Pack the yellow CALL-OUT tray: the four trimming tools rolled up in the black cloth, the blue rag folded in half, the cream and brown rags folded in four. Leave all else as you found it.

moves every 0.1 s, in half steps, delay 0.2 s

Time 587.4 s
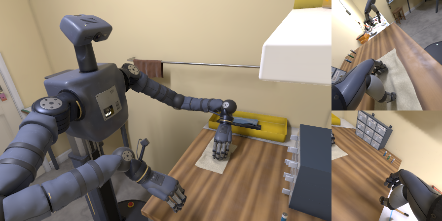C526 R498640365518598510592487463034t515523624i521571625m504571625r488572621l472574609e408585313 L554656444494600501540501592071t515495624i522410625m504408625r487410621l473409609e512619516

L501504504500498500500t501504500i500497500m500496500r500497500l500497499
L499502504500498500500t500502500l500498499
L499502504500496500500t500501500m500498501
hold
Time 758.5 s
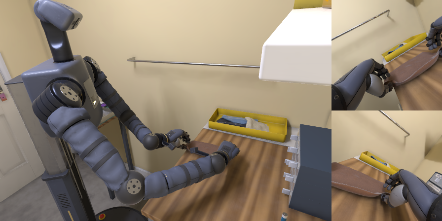C526 R559652431521584550555447565020t515530624i521564625m504564625r488565621l472567609e468613355 L517652457548583527446552434020t515471624i521436625m504435625r487435621l473433609e439629497

R489498482t500499500 L487498483t500501500e513492501
R489500480m500501500r500501500l500501500 L488498485501502498500i500499500m500499500r500499500l500499500e510492499
R489498482 L490498484501504498500e510494499
R490498484t500499500i500501500 L488498485t500501500e510496499
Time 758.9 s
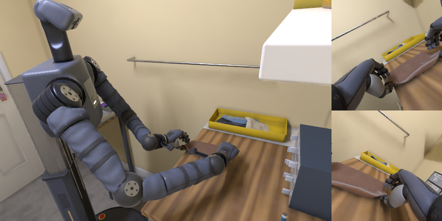C526 R558652429521584550555448565025t515527624i521567625m504567625r488567622l472569609e467613353 L515652455548583527446552434024t515473624i521434625m504433625r487433622l473431609e440628497

R492496484 L488496485500504500500
R490492484t500499500i500501500m500501500r500501500l500501500 L488494485500506500500i500499500m500499500r500499500l500499500
R490490484 L486492487500508500500
R490488484t500499500i500501500 L487488489500508500500t500501500e488506501
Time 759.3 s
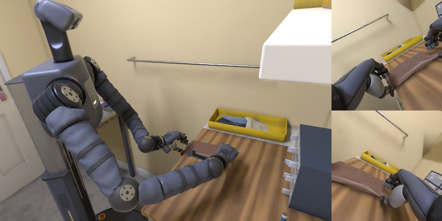C526 R556651425521584550555447565026t515526624i521567625m504567625r488568622l473570609e465613349 L513651451550583526445553436026t515474624i521433625m504432625r487432622l473430609e442627496

R491486488 L490486492500508500500e484508502
R493484489500504500500t500499500i500501500m500501500r500501500l500501500 L491486496500510500500t501502500i500499500m500499500r500499500l500499500e486508508
R494486491500508500500 L494486500500510500500e491504515
R492484492502508499500t500498500i500501500m500501500l500501500 L494484502500510500500i500499500m500499500r500499500l500498500
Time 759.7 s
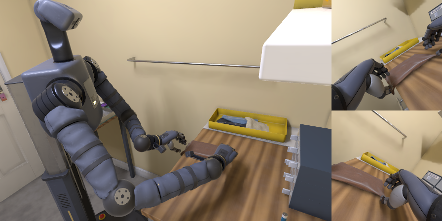C526 R554649422521584550555447565028t515526624i521568625m504568625r488569622l473571609e463611345 L510649448552583523441553439027t514474624i521432625m504432625r487431622l473430609e440628497

R490482494502508499500l500501500 L493482504500512500500t500501500
R491482496500510500500i500501500m500501500r500501500l500501500e497478472 L493480504500512500500i500499500m500499500r500499500
R491480498500510500500l500501500e501474473 L495478503502512499500
R494478500502508499500e500478477 L495478503500512500500
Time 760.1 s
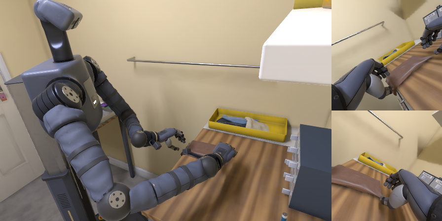C526 R552645420525584549559447561030t515524624i521569625m504569625r488570622l473572609e460609340 L508645448553583518436553444030t515476624i521431625m504431625r487430622l473428609e438629501

R496486501 L497488503
R498496501 L498496501
R500500500500500500500
hold
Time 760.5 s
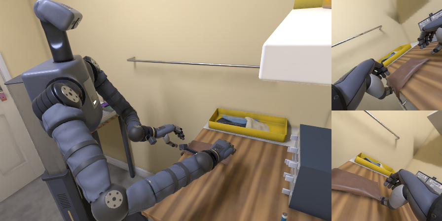C526 R551641420528583548562446557032t515524624i521570625m504570625r488571622l473573609e461605335 L507641449554583514432553450031t515476624i521430625m504430625r487429622l473427609e439628505

R498500501500502500500t500498500i500502500m500502500r500501500l500502500 L501500502500502500500t500501500i500499500m500499500r500499500l500499500
R486496510499506502500e497492490 L503496512501510502500
R474492519497510503500i500501500r500501500l500501500e492498492 L506492523499518504500t500501500
R468490527497512505500t501498500i500501500m500501500r500502500l500501500 L508490529499522504500t500502500i500498500m500499500r500499500l500498500
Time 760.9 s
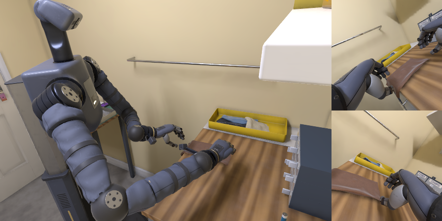C526 R550641420528583548563447556033t515523624i521571625m504571625r488571622l473574609e460604335 L507641449554583513431553451032t515477624i521430625m504429625r487429622l473427609e439628505

R464490530498516507500 L508490531499526504500m500499500r500499500
R464490530497518505500t500498500i500502500m500502500r500502500l500502500 L510490530500530506500t500502500i500498500m500498500r500498500
R466490528495520505500 L510490530500530506500
R468492527495520505500t500498500i500503500m500503500r500502500l500503500 L508492529498528507500t500502500i500499500m500498500r500498500l499498500
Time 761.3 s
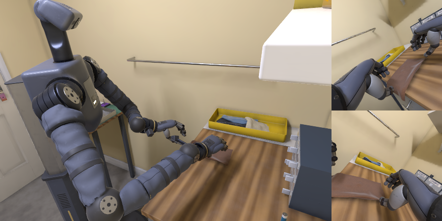C526 R543639426529585543571450551037t515521624i521572625m504572625r488573622l473575609e456609336 L509639455553585504421550464035t515478624i521428625m504428625r487428622l473425609e438626518

R468494527495520505500i500502500r500502500 L507496527498528507500i500499500e498466571
R466494529496518507500t500497500i500502500m500502500r500503500l500502500 L509496527500530506500t500502500i500498500m500498500r500498500l500498500
R468496529496518507500 L509496527500530506500
R468498529497518505500t500497500i500502500m500502500r500502500l500502500 L509496525498530507500t500502500i500498500m500498500r500498500l500498500
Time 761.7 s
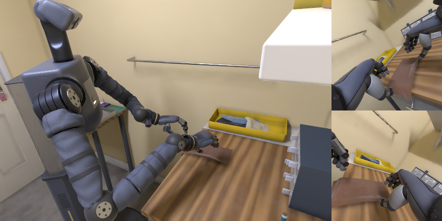C526 R536638431531588536580455541042t515519624i521575625m504576625r488576622l473578609e448622346 L511638460547588492413546482039t515480624i521426625m504426626r487426622l472423609e437620533

R466498529499518502500 L508498523498530507500
R467498531498518499500t500498500i500503500m500502500r500502500l500503500 L506498521500528506500t500502500i500498500m500498500r500498500l500498500
R465502532500518494500i500502500 L507498521500528506500m500499500
R470504527502516493500 L506498517498524507500
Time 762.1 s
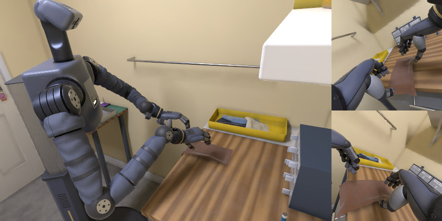C526 R529637437533590530586458530047t515516624i521577625m504578625r488578622l473580609e441630357 L512638465540590481409541502043t515482624i521424625m504424626r487423622l473421609e436611547

R485502512
R497500503
hold
hold
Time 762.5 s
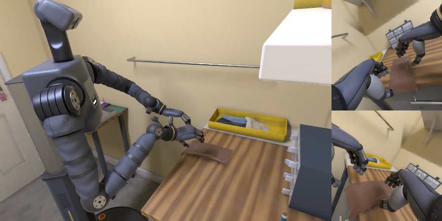C526 R524637442539588527587455522049t515515624i521579625m504578625r488579622l473582609e433635367 L513637468534591475408538514045t515483624i521423625m504423626r487422622l473420609e435604554

hold
hold
Le488518493
Le472540480
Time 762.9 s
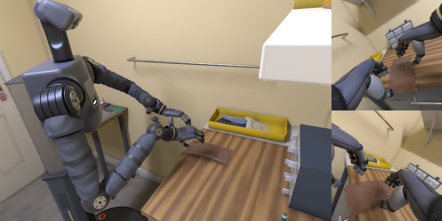C526 R524637441538588528587455522049t515515624i521579625m504578625r488579622l473582609e433635367 L513637468534591476408538514045t515483624i521423625m504423626r487422622l473420609e435604554

Le462554473
Le460556465
Le459556461
Le459554455
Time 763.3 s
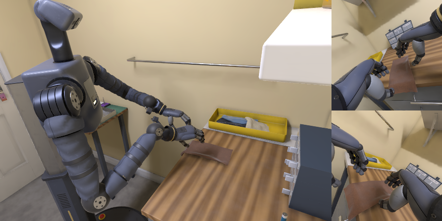C526 R524638441538588528587455522049t515515624i521579625m504578625r488579622l473582609e433635367 L513637468533591476408537514045t515483624i521423625m504423626r487422622l473420609e430611551

Le460554449
Le460552442
Le461548436
L500500500e465540439
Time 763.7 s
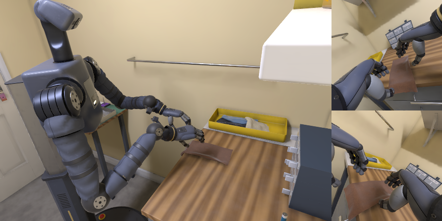C526 R524638441538588527587455522049t515515624i521579625m504578625r488579622l473582609e433635367 L513637468534591475408538514045t515483624i521423625m504423626r487422622l473420609e422623541

Le480522462
hold
hold
hold
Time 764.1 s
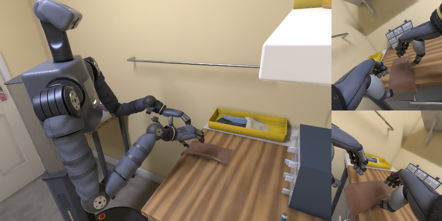C526 R524637441538588528587455522049t515515624i521579625m504578625r488579622l473582609e433635367 L513637468534591475409538514045t515483624i521423625m504423626r487422622l473420609e415631530

hold
R483502515501508496500t500499500i500501500m500502500r500501500l499501500e477510523 L502500506499514498500t500502500i500499500m500499499r500499500l500499500
R468504529502516491500t500497500i500502500m500503500r500503500l499502500e452518548 L505502513499526498500t500503500i500498500m500497499r500498500l500497500
R463506539501520489500l500502500e448516553 L505504519499530496500m500498500r500498500
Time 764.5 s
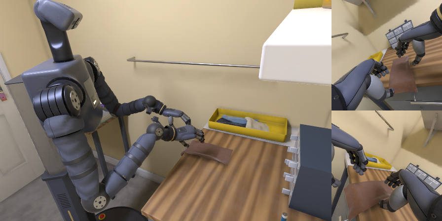C526 R524637441539588527587455521049t515515624i521579625m504579625r488579622l473582609e433635367 L513637467533591475409538515045t515483624i521423625m504423626r487422622l473420609e415631529

R463506539501520489500t500497500i500502500m501502500r500503500l500502500e457510542 L505506519497530495500t500503500i500497500m500497500r500497500l500497500
R465508534504520491500i500502500e467508533 L504510515497530495500
R469510531504518491500t500498500i500503500m500502500r500502500l500502500e475506529 L505512513496530493500t500503500i500497500m500497500r500497500l500498500
R472512528502518491500i500502500e482504527 L507512513496530493500
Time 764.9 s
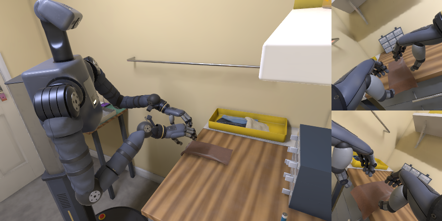C526 R516639449549584522585448508055t515512624i521581625m504582625r488582622l472584609e424638377 L514639471530590467416541535051t515486624i521420625m504420625r487419622l473417609e418623542

R476510527501520489500t500498500i500502500m500502500r500502500l500502500e490502523 L506514515497530495500t500503500i500498500m500498500r500498500l500498500
R481512523501520489500e499500519 L504518514497528495500
R486514518501518489500t500498500i500502500m500502500l500501500e506500515 L503520512496528493500t500502500i500498500m500498500r500498500e522466519
R489520513501514489500i500501500r500501500e502500514 L503522505494524491500l500499500
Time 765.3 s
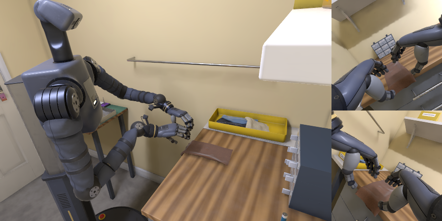C526 R511641455558580516581442494059t515510624i521584625m504584625r488584622l472587609e419639383 L515642474526588459428546552057t514489624i521417625m504417625r487417622l473414609e423611554

R490528511499512490500i500501500r500501500l500501500 L502524501489520490500t501502500i500498500m500498500r500498500l500498500
R492538510497510490500m500501500r500501500 L500532500482512486500
R492546510497510488500t500499500i500501500m500501500r500501500l500501500 L499540498477506481500t500502500i500498500m500498500r500498500l500499500
R494554508497510488500r500501500 L499550498477504481500l500499500
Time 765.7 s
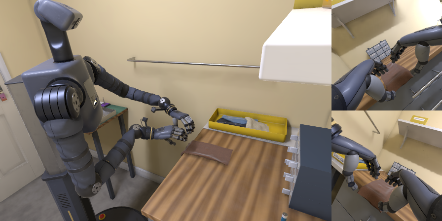C526 R509646458566574509575435485062t515509624i521585625m504585625r487586622l472588609e419639386 L516647475524583449441554560061t515491624i521415625m504415625r487415622l473412609e425609555

R497552505497510490500 L501550498479502483500l500500501
R499532502498506494500 L501532496487500489500
Ll500501500
R500500500 L500500500
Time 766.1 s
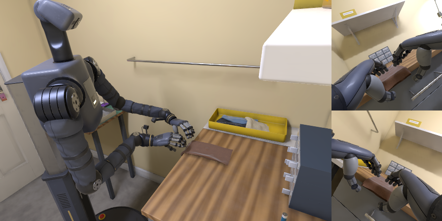C526 R508656459572569503568429482063t515508624i521586625m504586625r487586622l472589609e418639390 L516657474533569436450570550064t515493624i521414625m504414625r487413622l473411609e417624540

Ll499498499
R502502499 L500500500
R503508497 L503506497
R505514497 L505514497
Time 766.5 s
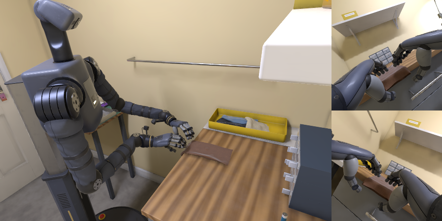C526 R508657459573569503568429482063t515508624i521586625m504586625r487586622l472589609e418639390 L516657474533569436450571550064t515493624i521414625m504414625r487413622l473414610e416626538

R507514494 L507516494
R507514494 L507514496l499496499
R507512496 L509512496
R509510496 L509510496
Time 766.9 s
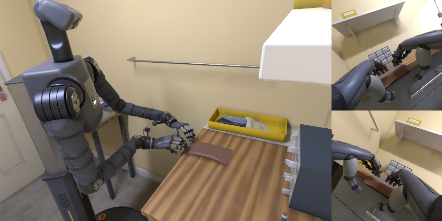C526 R509659458573569503568429481063t515508624i521586625m504586625r487586622l472589609e419639390 L517660473533569436450571550064t515493624i521414625m504414625r487413622l473414610e417627536

R509506494 L509506494l500499500
R511504493 L509504494l500501500
R511502493 L511502493
R513502493 L513502493
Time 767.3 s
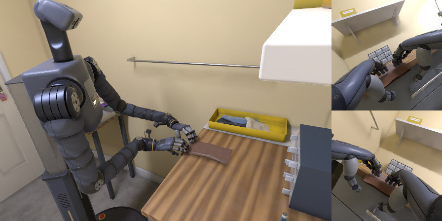C526 R511661457572569503568429482063t515508624i521586625m504586625r487586622l472589609e420639389 L519662472533569436450571550064t515493624i521414625m504414625r487413622l472410609e419628534

R513502493 L513502493
R514502492 L513502493
R514500492 L514500492e517496495
R513500493 L514500490e517496495
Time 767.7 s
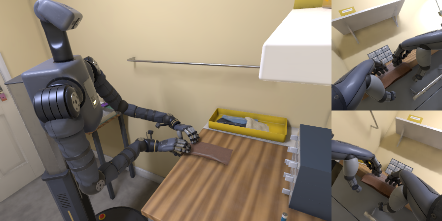C526 R514662456573569503568429482063t515508624i521586625m504586625r487586622l472589609e422639389 L522662470533569436450571550064t515493624i521414625m504414625r487413622l472411609e422628532

R512500491 L514500492
R514500490 L514500492
R516500490 L516498490
R516500490 L516500490
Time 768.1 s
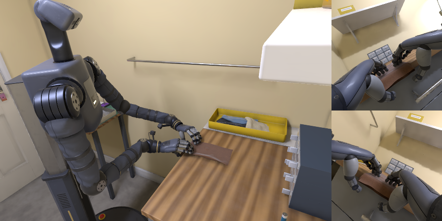C526 R517662454572569503568429482063t515508624i521586625m504586625r487586622l472589609e423639388 L525662468533569436450571550064t515493624i521414625m504414625r487413622l472411609e425627530

R514498492 L514500490
R513498493 L511498493
R507496496 L505494497
R500492500 L500492500
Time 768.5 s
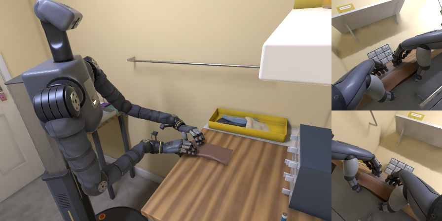C526 R520662452573569503568429482063t515508624i521586625m504586625r487586622l472589609e425639387 L529662466533569436450571550064t515493624i521414625m504414625r487413622l472411609e429627528

R495488503 L497490503
R493488504 L493488504
R493486504 L493486504
R493486504 L493486504
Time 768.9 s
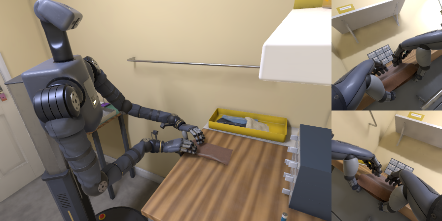C526 R520660452572569503568429482063t515508624i521586625m504586625r487586622l472589609e425639387 L529660466533569436450571550064t515493624i521414625m504414625r487413622l472411609e429627529

R495486503 L495486503
R495486503 L497486503
R496486501 L497486503
R498486501 L498484501
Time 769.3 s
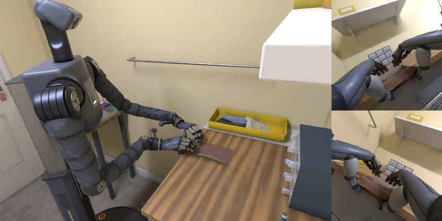C526 R519657453573569503568429482063t515508624i521586625m504586625r487586622l472589609e424639387 L527657467533569436450571550064t515493624i521414625m504414625r487413622l472411609e428626531

R500484500 L499484498
R502484499 L501484498
R501486498 L502486499
R501486498e507500494 L502484499
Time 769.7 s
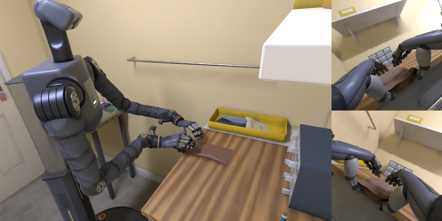C526 R519654453572569503568429482063t515508624i521586625m504586625r487586622l472589609e424639387 L527654467533569436450571550064t515493624i521414625m504414625r487413622l472411609e427625533

R503486497 L502484499
R506484498 L503486497
hold
R500496500
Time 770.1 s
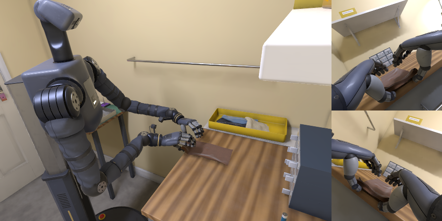C526 R519651452572569503568429482063t515508624i521586625m504586625r487586622l472589609e424639386 L528651467533569436450571550064t515493624i521414625m504414625r487413622l472411609e427624535

hold
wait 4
Rt500502500i500499500m500499500r500499500l500501500 Lt500498500i500501500m500501500r500501500l500501500
R498502501t501505500i500498500r500494500l500493500 L498500501t500495500i500503500r500506500l500506500
R496504501t501511500i500495500m500497500 L499502502t501488500i499506500m500503500l500506500
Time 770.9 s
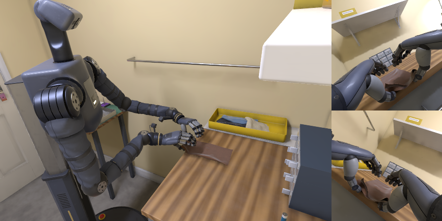C526 R519650453572569503568429482063t515508624i521586625m504586625r487586622l472589609e425639387 L528650467533569436450571550064t515493624i521414625m504414625r487413622l472411609e428624535

R496504501t500502500i500499500m500499500r500495500l500496499 L497504505t500499500i500501500m500501500
R496502501t500509500i500495500m500496500r500496500l500497499 L497504503t500492500i500505500m500503500r500504500l500503500
R496502501t499500500i500497500r500498500l500499500 L497504503t499500500m500503500r500502500l500502500e499498504
R496504501t500502500i500495500m500495500r500497500l500497500 Lt500496500i500505500m500505500r500504500l500504500e499498504
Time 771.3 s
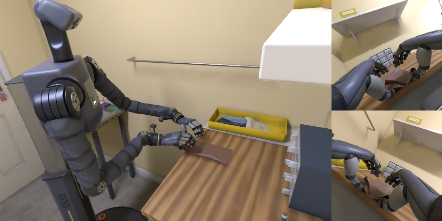C526 R519650453573569503568429482053t515515624i521582625m504584625r487581622l473582609e424639386 L527650467533569436450571550053t515485624i521418625m504416625r487419622l472417609e427624535

R496504501i500496500m500495500 L497504503t500499500i500504500m500505500
R496504501t500503500i500495500m500495500r500495500l500495500 L497504503t500496500i500505500m500505500r500505500l500504500
R496504501t500503500i500496500m500495500 L497504503m500505500l500503500
R496504501t500505500m500499500r500495500l500495500 L497502503t500496500i500505500m500505500r500505500l500505500
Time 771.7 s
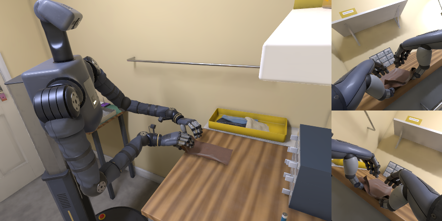C526 R518651453573569503568429482046t515517624i521577625m504579625r488577622l473579609e424639386 L527651468533569436450571550046t515483624i521423625m504421625r487423622l473421609e427624535

R496502501t501513498i500493499m500497499r500496500l500495500 L497504503t500496500m500504500
R496502501t500504500i500495500m500495500r500495500l500495500 L499504502t500496500i500505500m500504500r500505500l500505500
R496504501t500502500i500496500 L499504502t500496500m500504500
R496504501t499500501i500496500m500496500r500495500l500496500 L497502503t500496500i500505500m500504500r500505500l500505500
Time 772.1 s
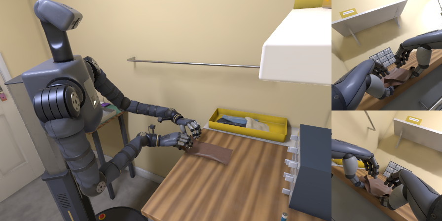C526 R517652453572569503568429482035t515524624i521572625m504575625r488571622l473573609e423639387 L526652468533569436450571550035t515478624i521429625m504427625r487428622l473427609e426624535

R496504501t500502501i500496500m500495500r500497500 L497502503t500496500m500504500
R494504500t500503500i500496500m500495500r500495500l500495500 L497504503t500496500i500505500m500504500r500505500l500505500
R496504499t500504500i500496500m500496500 L497504503t500496500m500504500
R496504501t500505500i500495500m500495500r500495500l500495500 L499504502t500496500i500505500m500504500r500505500l500505500
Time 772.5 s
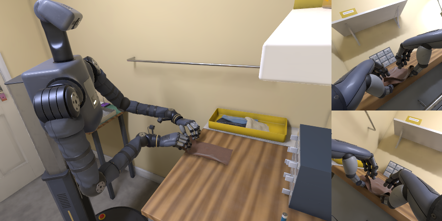C526 R516653453573569503568429482025t515527624i521566625m504568625r488566622l473568609e423639387 L526653469533569436450571550026t515474624i521434625m504432625r487434622l473432609e426625535

R496504501m500495500 L499504502t500496500m500504500
R496504501t500504500i500495500m500495500r500495500l500495500 L497504503t500495500i500505500m500504500r500505500l500505500
R496504501t500505500m500495500 L497504503t500495500m500504500
R496502501t500506498i500497499m500499499r500495500l500495500 L497504503t500495500i500505500m500505500r500506500l500505500
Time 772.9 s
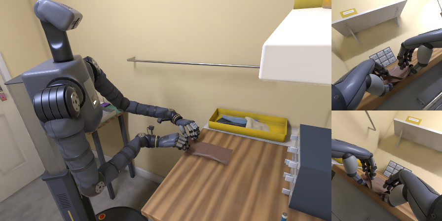C526 R515654454573569503568429481015t515532624i521561625m504562625r488561622l473563609e422639387 L525654470533569436450571550016t515469624i521440625m504437625r487439622l473437609e425625535

R496502501t500503500i500497500m500497500l500497500 L497504503t500495500i500505500m500505500r500506500l500505500
R496504501t500503500i500496500m500496500r500494500l500495500 Lt500495500i500505500m500505500r500506500l500505500
Rr500494500l500495500 Lt500495500i500506500m500505500r500506500l500505500
Rt500504500i500495500m500495500r500494500l500495500 L498500501t500495500i500506499m500505500r500506500l500505500
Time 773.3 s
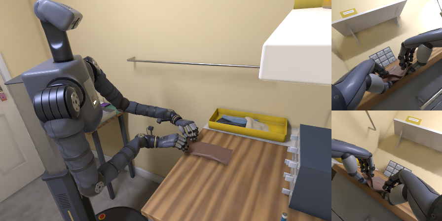C526 R515654454572569503568429482005t515538624i521556625m504558625r488555622l473558609e422639387 L524655470533569436450571550004t515463625i521445626m504443625r487446622l473443609e424625535

Rt500504500i500496500m500495500r500495499l500495500 Lt500493499i500507498m500505500l500505500
Rt500505500i500495499m500495500l500496500 L500500500t500492499m500506500
Rt500507500i500494499m500494500 Lt500495499i499504499m500504500
Rt500508497i499495498m500498498 Lt501483494i498510496m501504497
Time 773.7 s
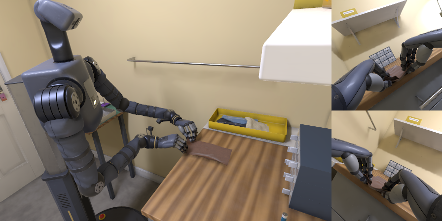C526 R514655454572569503568429482000t515539625i521553626m504553626r487548622l473552609e422639387 L524655471533569436450571550000t515461626i522448626m504448626r487453622l472449609e424625535

Rt502520492i498489496m501494497 Lt502472489i498516494m501507496
Rt503531486i498483493m501491495 Lt504466484i498520491m501509494
Rt504533485i498481492m501490495 Li496519492
Lt503468485
